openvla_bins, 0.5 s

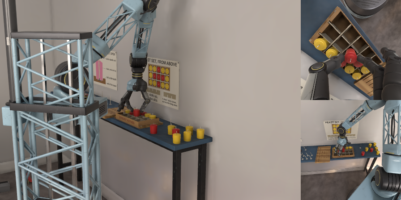R -77 48 2253, -2 98 21, -98 -6 17, 34, tips 0 -30 175, 30 95 176, 0 27 178, -30 94 176. Camera 609, 0 -98 -22

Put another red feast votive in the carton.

128 138 130 128 128 128 60 128 121 130 128 128 128 128 137 131 128 128 128
